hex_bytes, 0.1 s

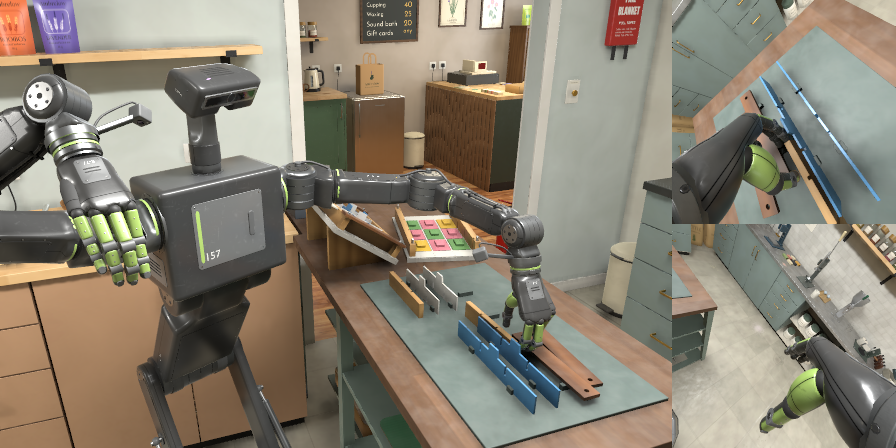R -294 290 646, 0 100 1, 65 0 -76, 96, tips 15 -12 123, 21 106 124, 4 106 125, -13 107 122, -28 104 102. L 361 631 958, -11 94 33, -28 -34 90, 45, tips 15 -17 125, 24 -77 126, 7 -77 126, -10 -40 66, -22 -39 59. Base. Camera 687, -1 36 93, 100 3 0

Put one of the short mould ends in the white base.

8008008008008008000008008008008008008008008008008008008008008008007FE85E81F800800800875800800800800800800800800800800800800800800800800800800
